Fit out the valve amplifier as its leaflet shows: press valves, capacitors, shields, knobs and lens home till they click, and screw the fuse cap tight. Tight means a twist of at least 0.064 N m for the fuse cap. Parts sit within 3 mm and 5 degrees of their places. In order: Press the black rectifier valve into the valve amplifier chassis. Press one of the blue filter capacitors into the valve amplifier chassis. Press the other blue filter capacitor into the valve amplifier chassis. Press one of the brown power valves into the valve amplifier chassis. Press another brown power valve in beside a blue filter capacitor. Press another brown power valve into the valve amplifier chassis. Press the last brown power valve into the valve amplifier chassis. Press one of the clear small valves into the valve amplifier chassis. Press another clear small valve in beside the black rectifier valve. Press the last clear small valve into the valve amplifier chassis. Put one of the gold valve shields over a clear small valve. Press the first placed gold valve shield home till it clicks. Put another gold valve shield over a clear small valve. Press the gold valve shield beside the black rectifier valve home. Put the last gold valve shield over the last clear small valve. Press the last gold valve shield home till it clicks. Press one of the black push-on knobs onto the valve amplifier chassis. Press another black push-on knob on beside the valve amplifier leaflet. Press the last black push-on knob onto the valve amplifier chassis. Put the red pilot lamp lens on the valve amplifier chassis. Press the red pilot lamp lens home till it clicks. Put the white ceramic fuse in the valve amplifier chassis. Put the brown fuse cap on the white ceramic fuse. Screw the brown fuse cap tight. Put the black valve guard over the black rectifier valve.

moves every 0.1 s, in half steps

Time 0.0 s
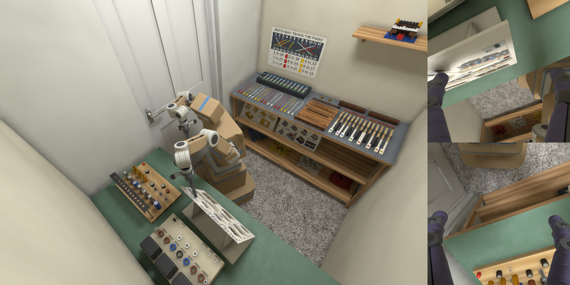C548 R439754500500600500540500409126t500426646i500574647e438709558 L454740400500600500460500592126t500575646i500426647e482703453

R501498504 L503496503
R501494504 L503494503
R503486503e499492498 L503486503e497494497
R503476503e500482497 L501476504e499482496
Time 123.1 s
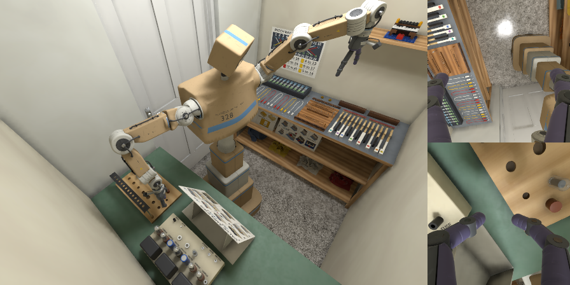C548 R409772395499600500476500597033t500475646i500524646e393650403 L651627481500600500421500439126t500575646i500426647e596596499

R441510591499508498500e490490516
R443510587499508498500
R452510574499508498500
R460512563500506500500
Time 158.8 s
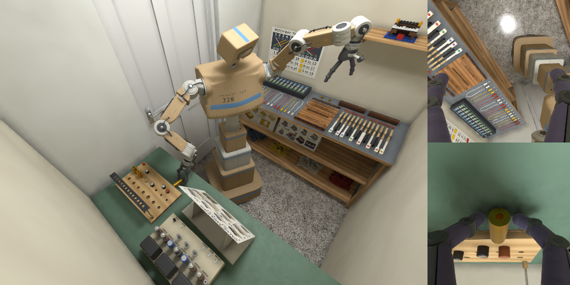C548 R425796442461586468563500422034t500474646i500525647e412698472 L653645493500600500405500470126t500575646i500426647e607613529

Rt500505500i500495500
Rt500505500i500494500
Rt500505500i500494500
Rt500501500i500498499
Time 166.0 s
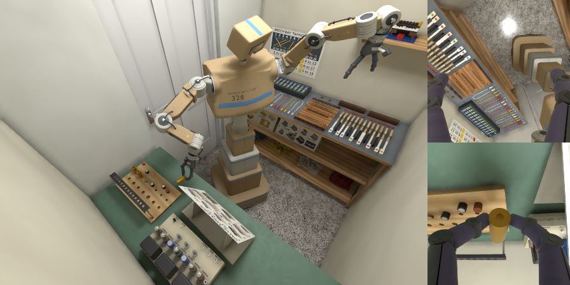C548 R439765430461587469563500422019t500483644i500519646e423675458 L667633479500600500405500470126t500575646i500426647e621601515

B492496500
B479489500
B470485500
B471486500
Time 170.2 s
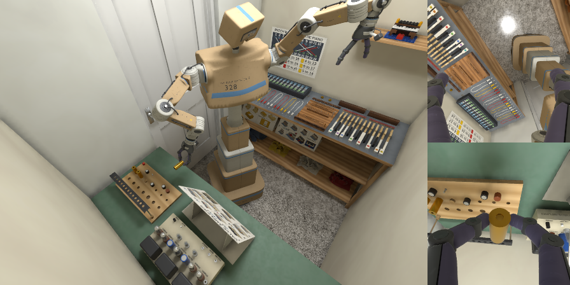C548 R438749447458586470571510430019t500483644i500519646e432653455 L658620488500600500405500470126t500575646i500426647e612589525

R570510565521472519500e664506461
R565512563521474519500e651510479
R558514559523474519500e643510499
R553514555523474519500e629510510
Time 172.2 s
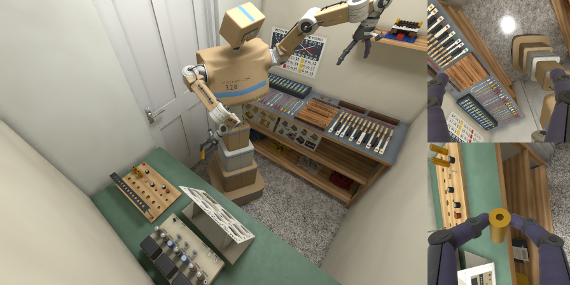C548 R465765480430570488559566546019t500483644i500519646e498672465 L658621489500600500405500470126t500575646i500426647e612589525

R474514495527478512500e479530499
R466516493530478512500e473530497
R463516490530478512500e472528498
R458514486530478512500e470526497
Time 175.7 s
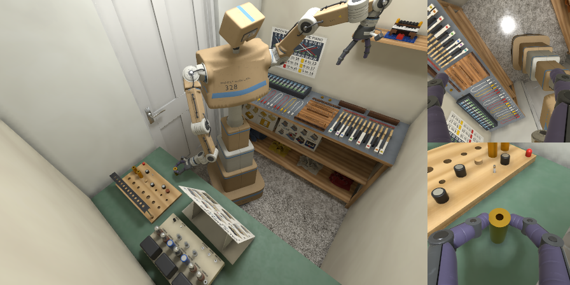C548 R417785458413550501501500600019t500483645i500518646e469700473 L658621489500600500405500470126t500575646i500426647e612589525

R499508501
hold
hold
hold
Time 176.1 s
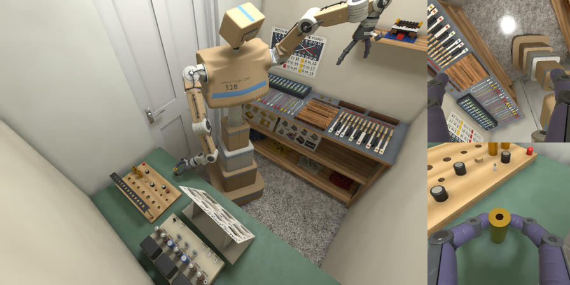C548 R416786457413550501501500600019t500483645i500518646e470702475 L658621489500600500405500470126t500575646i500426647e612589525

hold
R499498504
R499496504t500526487i500457471e493502502
Rt500509497i500483494e494504503
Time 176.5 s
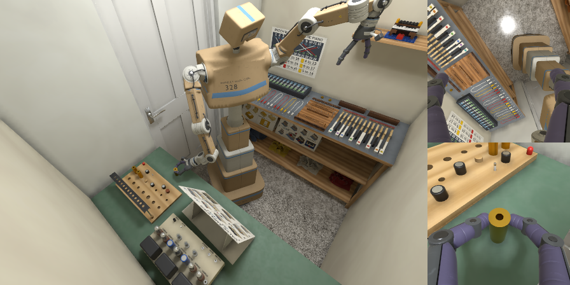C548 R417786458413550501501500600020t500482645i500518646e469702475 L658621489500600500405500470126t500575646i500426647e612589525

Rt500499500i500501500
Rt500497500i500503500 L497498503
Rt500496500i500505500
Rt500491500i500509500
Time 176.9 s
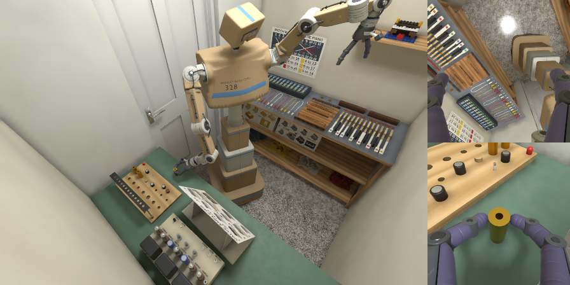C548 R417786458414550501501500600028t500477645i500523646e469702475 L658621488500600500405500470126t500575646i500426647e612589525

Rt500491501
Rt500495501i500505500
R500494503
R503484503
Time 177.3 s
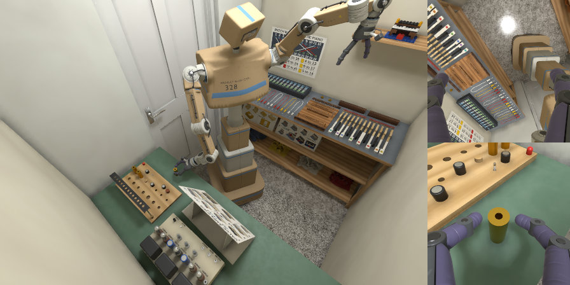C548 R417785458413550501501500600042t500471646i500529646e469702475 L658621489500600500405500470126t500575646i500426647e612589525

R510472501
R518460501
R520454502e504454457
R514458502e513460466
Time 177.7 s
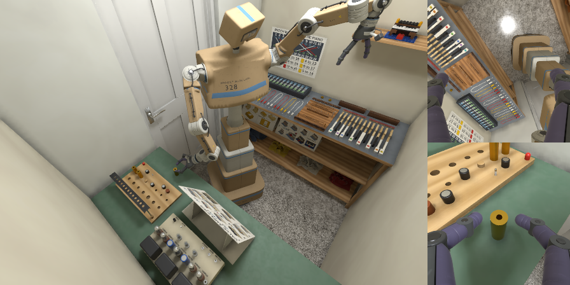C548 R420778457414551500500500600042t500471646i500529646e467695467 L658621488500600500405500470126t500575646i500426647e612589525

R507470504e512474481
R504486504
hold
R499496501
hold
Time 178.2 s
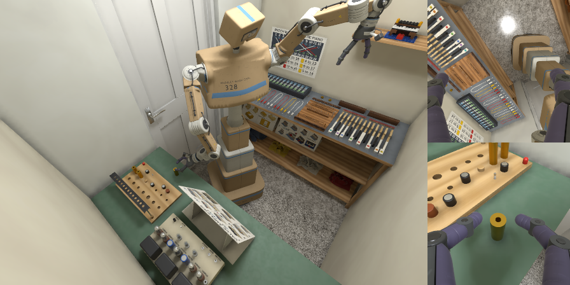C548 R421775458414550501501500600042t500471646i500529646e468691464 L658621489500600500405500470126t500575646i500426647e612589525

hold
hold
R494496503500500494500t500499500i500501500
R493496502498500485500
R490494502498502473500
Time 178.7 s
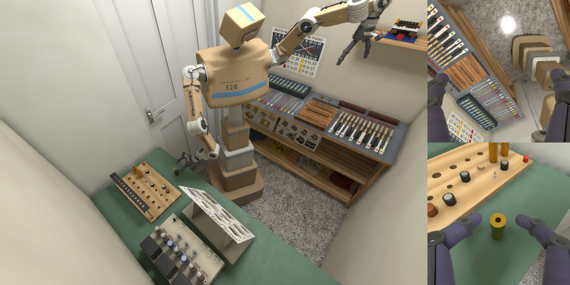C548 R421775458416554500501501600043t500470646i500530646e464688462 L658621489500600500405500470126t500575646i500426647e612589525

R490494502497504465500
R489494503497504462500
R489492503496504461500e389442490
R489492503496504461500e373448511
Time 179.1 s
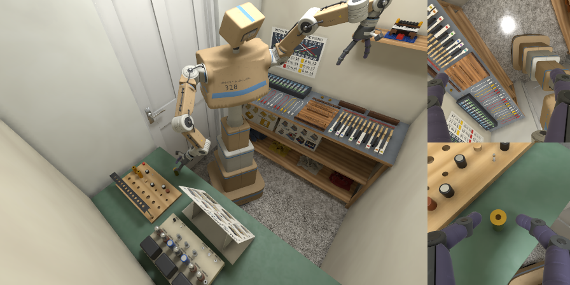C548 R419775458432574501503502600043t500470646i500530646e445676456 L658621488500600500405500470126t500575646i500426647e612589525

R489494503497504459500e368458531
R487494502498504460500e376464546
R487494502497506459500e381464558
R487494502496504461500e396462562
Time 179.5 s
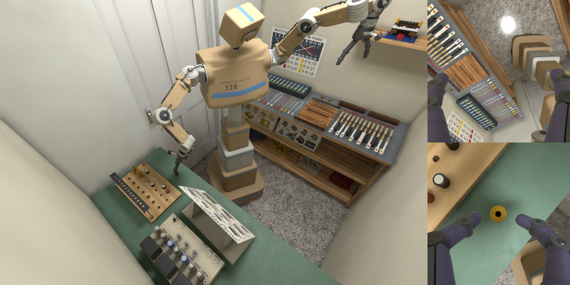C548 R418775458456590501507502600043t500470646i500530646e419667465 L658620488500600500405500470126t500575646i500426647e612589525

R487494502497504462500e416466561
R487494502498504460500
R489494503498504460500
R489494503497504462500
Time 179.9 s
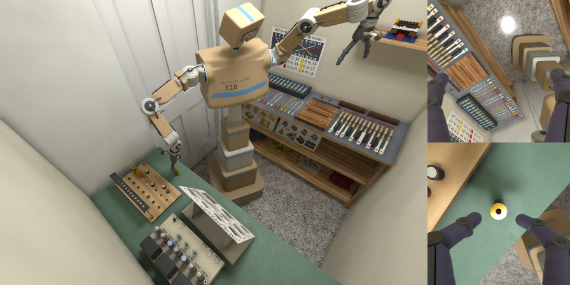C548 R416774458481598501511501599043t500470646i500530646e403661477 L658620488500600500405500470126t500575646i500426647e612589525

R490494502497504468500
R493494502499502477500
R496496502499502486500
R499496501500502492500
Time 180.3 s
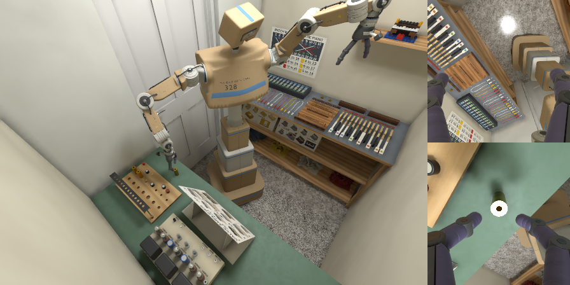C548 R415774457498600500513500599043t500470646i500530646e398658484 L658620488500600500405500470126t500575646i500426647e612589525

hold
hold
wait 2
R502498504
hold
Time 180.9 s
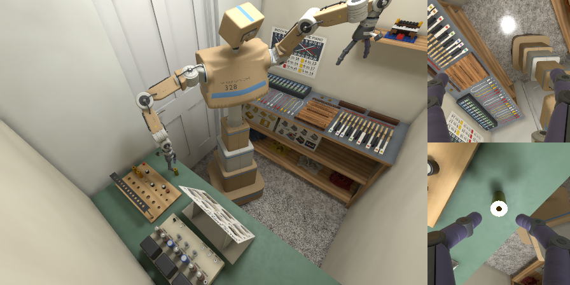C548 R415774458500600500513500599043t500470646i500530646e398658484 L658620488500600500405500470126t500575646i500426647e612589525

R503498503
hold
hold
hold
R502510504
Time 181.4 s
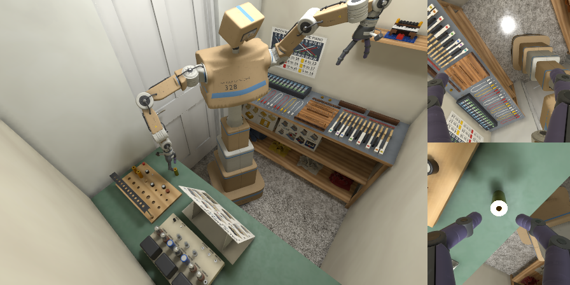C548 R415774457500600500513500599043t500470646i500530646e398658484 L658620488500600500405500470126t500575646i500426647e612589525

R502524504
R500530503
R501530501
R503526503
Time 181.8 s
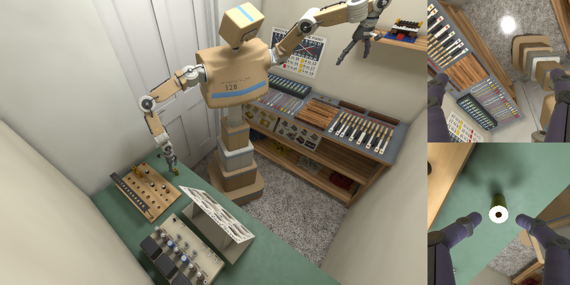C548 R415780458500600501513499599043t500470646i500530646e400662481 L658620488500600500405500470126t500575646i500426647e612589525

R503520503
R501516501
R500512503
R501506501
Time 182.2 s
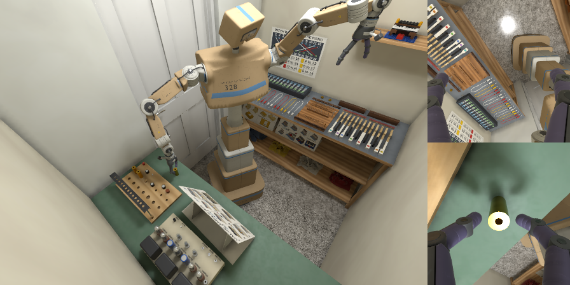C548 R415785458500600500513500599043t500470646i500530646e402665480 L658620488500600500405500470126t500575646i500426647e612589525

hold
hold
Rt500505500i500495500
hold
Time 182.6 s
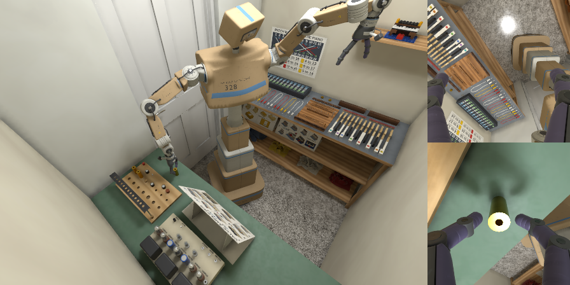C548 R415785457500600500513500599039t500472646i500528646e403665480 L658620488500600500405500470126t500575646i500426647e612589525

Rt500505500
Rt500505500i500495500
Rt500505500
Rt500505500i500496500
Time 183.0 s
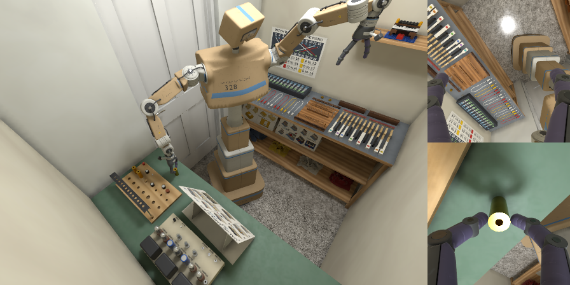C548 R415785457500600500513500599027t500479646i500522646e403665480 L658620488500600500405500470126t500575646i500426647e612589525

Rt500505500i500496500
Rt500505500i500496500
Rt500507498i500490497
Rt500521490i500468485
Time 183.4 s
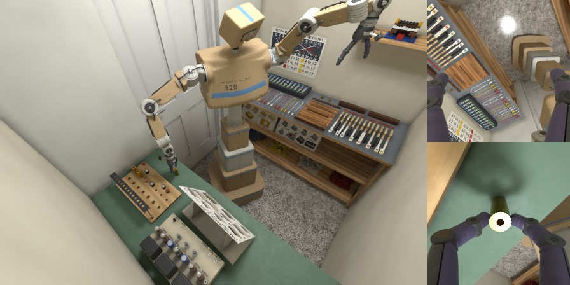C548 R415785457500600500513500599022t500482646i500521647e403665480 L658620488500600500405500470126t500575646i500426647e612589525

Rt500534479i500452467
Rt500536476i500449462
Rt500536477i500448462
hold
